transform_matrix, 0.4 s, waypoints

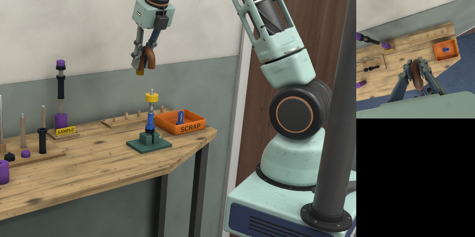R 584 -253 242, 30 -11 -95, -36 -93 0, 20. Camera -251 1000 624, 46 -82 -34, -86 -51 7
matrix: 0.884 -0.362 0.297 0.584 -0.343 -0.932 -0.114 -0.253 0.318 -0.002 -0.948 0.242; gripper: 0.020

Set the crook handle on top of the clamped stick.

matrix: 0.895 -0.361 0.261 0.530 -0.347 -0.932 -0.102 -0.233 0.280 0.001 -0.960 0.242; gripper: 0.000
